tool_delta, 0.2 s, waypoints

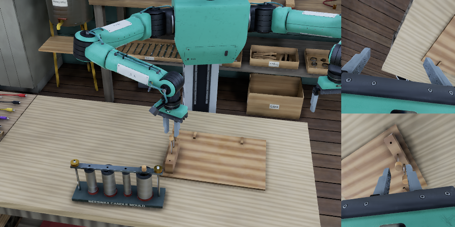R -3 974 1224, 0 100 0, -86 0 51, 32. L 567 875 1235, 0 100 0, -100 0 -8, 110. Camera 1923, 0 59 81, 100 1 0

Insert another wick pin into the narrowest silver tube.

R500500514501499500500 L500500500
